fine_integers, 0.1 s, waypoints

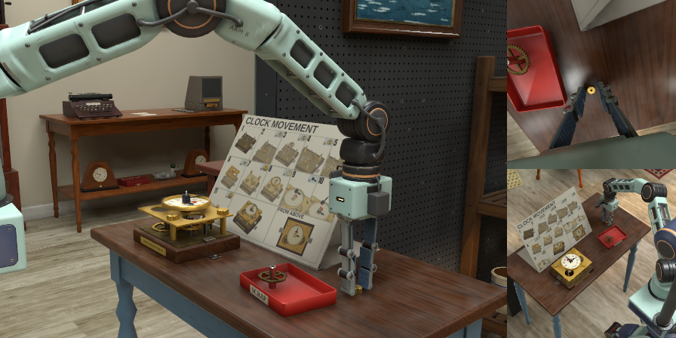R 618 -208 26, 1 0 -100, 100 4 1, 30. Base. Camera -32 -847 395, 55 81 -19, 83 -56 1
61761,-20769,2555,21727,22619,160,2994,0,0,0

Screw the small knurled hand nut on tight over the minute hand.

61751,-20787,2170,21885,22446,175,2993,-66,-54,-1
